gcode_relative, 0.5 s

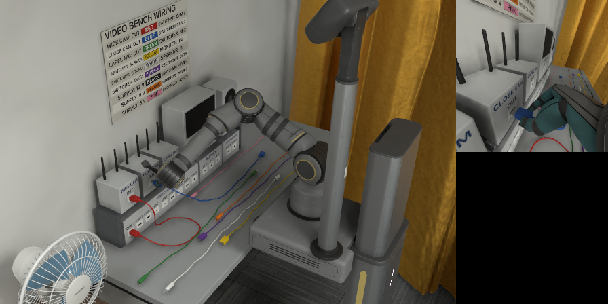R 515 170 169, 64 2 -77, 2 -100 0, 6, tips 15 27 104, 13 53 106, 6 38 53. Base. Camera -455 1285 1174, 46 -72 -52, -84 -54 0

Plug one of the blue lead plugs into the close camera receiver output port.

G91 G1 X4.3 Y-1.8 Z0.6 A0.0 B0.0 C0.0 S0.0
M100 (thumb) -2.6 -13.3 6.8
M100 (index) -3.1 12.2 6.0
